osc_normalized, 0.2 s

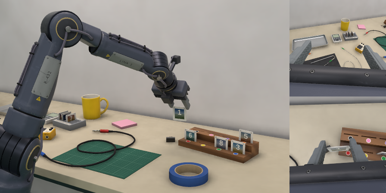R 516 -565 950, 67 -18 -72, -26 -96 0, 49. L 429 300 1115, 70 -64 -31, -68 -73 -2, 110. Base. Camera -834 -781 1334, 94 23 -25, 23 -97 -3

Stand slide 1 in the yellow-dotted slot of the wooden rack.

[-0.095, -0.259, -0.005, 0.008, 0.001, -0.172, 0.16, 0.001, -0.002, 0.000, 0.000, 0.000, 0.000, -1.00, 0.000, 0.000, 0.000]
